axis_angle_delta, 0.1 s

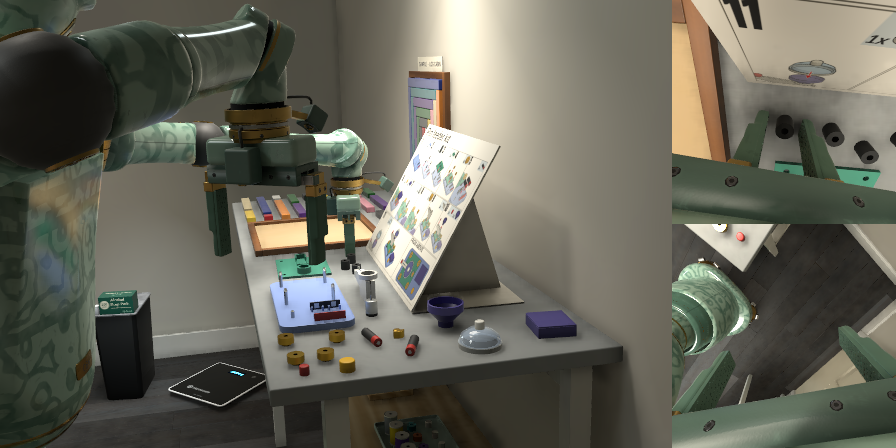R 445 -172 216, 0 0 -100, 89 -46 0, 110. L 534 560 16, -1 1 -100, 1 -100 -1, 33. Base. Camera 532 -935 414, -2 97 -22, 100 0 -5

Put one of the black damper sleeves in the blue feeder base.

right position: 0.0 0.0 0.0
left position: 0.1 0.0 0.0; gripper: 0.0
